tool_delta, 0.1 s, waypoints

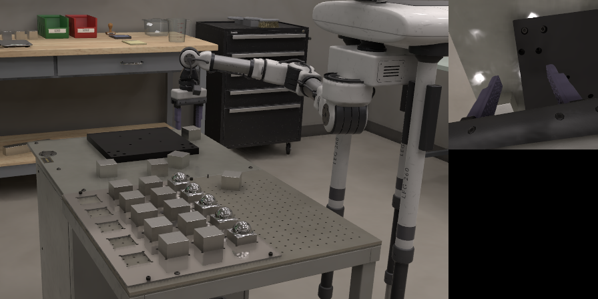R -99 538 2053, 1 100 -2, -84 -1 -55, 66. Base. Camera 619, 1 29 96, 100 -4 0

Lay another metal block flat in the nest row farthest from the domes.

R410435517500500498500 B500501500
